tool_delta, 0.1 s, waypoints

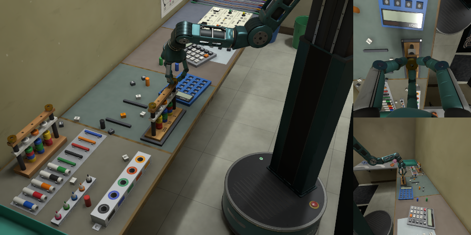R -8 830 1265, 1 100 0, 56 -1 -83, 24, tips 0 -21 152, 17 10 153, -18 10 153. Base. Camera 1008, 0 63 77, 100 0 0

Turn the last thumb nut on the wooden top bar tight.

R500500500500500500483t500527486i470483477m530482477 B500500500
